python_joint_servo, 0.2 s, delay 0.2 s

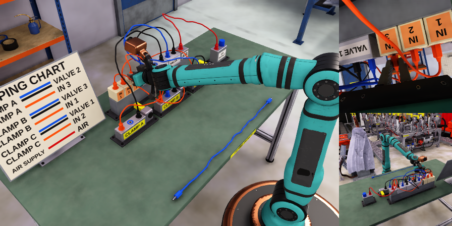R joints -19 0 112 -81 18 88, 810 187 160, 92 -1 -40, 1 100 0, 17. Base. Camera -70 816 908, 53 -51 -67, -70 -72 0
arm.servo_j([-0.334, 0.006, 1.946, -1.407, 0.317, 1.543])
arm.gripper.move(0.017)
base.move(0.000, 0.000, 0.000)

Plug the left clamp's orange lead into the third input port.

arm.servo_j([-0.333, 0.013, 1.952, -1.399, 0.316, 1.537])
arm.gripper.move(0.000)
